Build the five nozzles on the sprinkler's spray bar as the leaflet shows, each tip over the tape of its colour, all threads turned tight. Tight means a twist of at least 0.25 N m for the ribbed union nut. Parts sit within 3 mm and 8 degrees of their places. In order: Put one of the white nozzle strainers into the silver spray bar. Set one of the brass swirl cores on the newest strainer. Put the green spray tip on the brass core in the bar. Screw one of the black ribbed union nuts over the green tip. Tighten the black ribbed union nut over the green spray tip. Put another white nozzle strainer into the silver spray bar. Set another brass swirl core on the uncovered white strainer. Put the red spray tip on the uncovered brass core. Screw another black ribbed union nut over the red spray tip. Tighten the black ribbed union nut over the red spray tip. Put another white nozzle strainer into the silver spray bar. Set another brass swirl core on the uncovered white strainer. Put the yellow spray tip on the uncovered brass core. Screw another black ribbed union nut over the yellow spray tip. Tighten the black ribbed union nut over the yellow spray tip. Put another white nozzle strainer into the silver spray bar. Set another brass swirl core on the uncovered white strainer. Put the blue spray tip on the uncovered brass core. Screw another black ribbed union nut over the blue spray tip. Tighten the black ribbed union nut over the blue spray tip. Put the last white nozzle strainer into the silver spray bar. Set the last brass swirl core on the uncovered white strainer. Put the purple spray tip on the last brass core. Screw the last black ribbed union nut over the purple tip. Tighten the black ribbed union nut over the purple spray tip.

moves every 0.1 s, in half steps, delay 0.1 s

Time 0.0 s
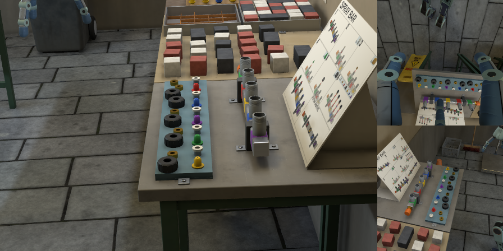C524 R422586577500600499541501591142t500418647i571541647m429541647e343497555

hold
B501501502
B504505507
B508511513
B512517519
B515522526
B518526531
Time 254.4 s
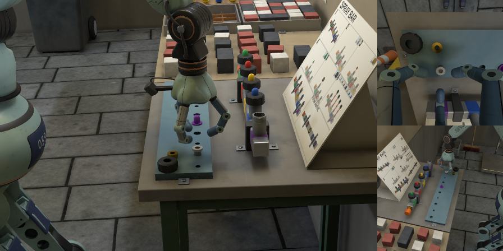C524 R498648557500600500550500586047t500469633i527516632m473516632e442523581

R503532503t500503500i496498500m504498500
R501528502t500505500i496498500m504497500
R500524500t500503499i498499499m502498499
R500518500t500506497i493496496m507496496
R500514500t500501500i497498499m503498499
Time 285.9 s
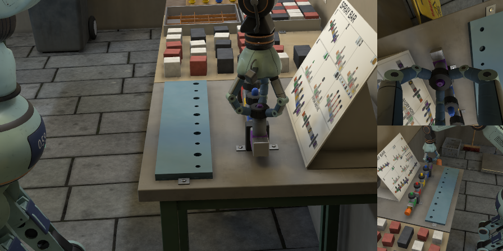C524 R532637557500600500431500572036t500474632i523513632m478513632e456540581

hold
R500500500
hold
hold
R500500500500544500500
R500500500502588501500
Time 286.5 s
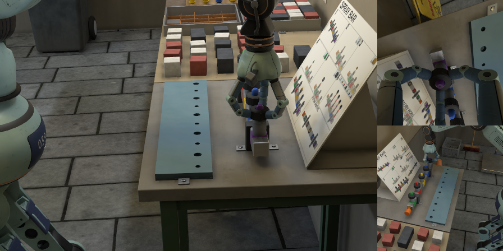C524 R533637557500600500434500575036t500474632i523513632m478513632e456540581

R500500500502604501500
R500500500502604501500
R500500500500606500500
R500500500500606500500
R500500500502606501500
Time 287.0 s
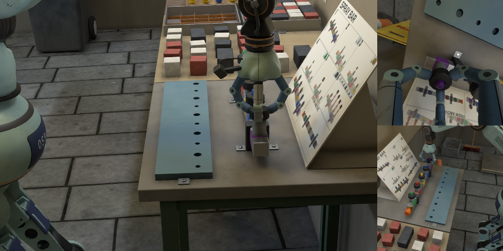C524 R532637557500600500525500597036t500474632i523513632m478513632e456540581

R500500500502606499500
R500500500500604500500
R502500501502606501500
R502500499502604499500
R501500498500606500500t500508496i488495494m510494495
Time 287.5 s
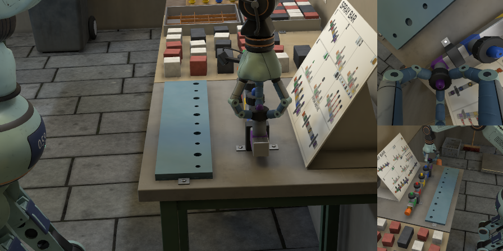C524 R532637557500600500595500531036t500474632i523513632m478513632e456540581

R500500500500604500500
R502500501500604500500
R501500498500606500500
R501500498500604500500
R501500498501604498500
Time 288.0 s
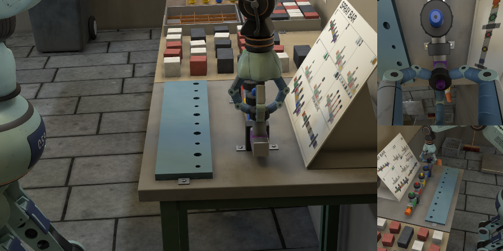C524 R532638557500600500578500438036t500474632i523513632m478513632e456540581

R501500498501606498500
R501500498502606501500
R501500498502606501500
R501500498500604500500
R501500498500606500500
